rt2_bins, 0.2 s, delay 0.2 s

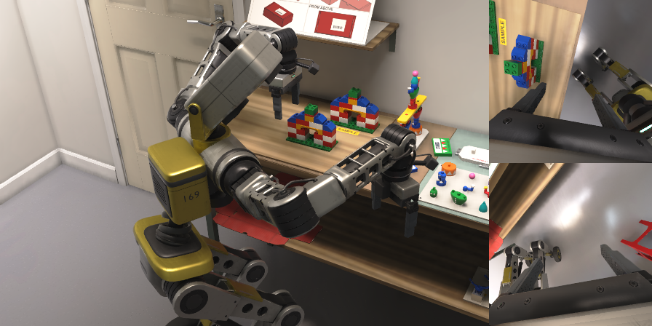R 292 -447 159, 0 0 -100, 0 -100 0, 110. L 312 72 207, 1 0 -100, -87 -50 -1, 90. Base. Camera -455 -1324 1074, 34 76 -55, 89 -45 -8

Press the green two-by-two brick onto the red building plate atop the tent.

0 128 128 128 128 128 128 0 128 128 128 128 128 128 47 128 128 128
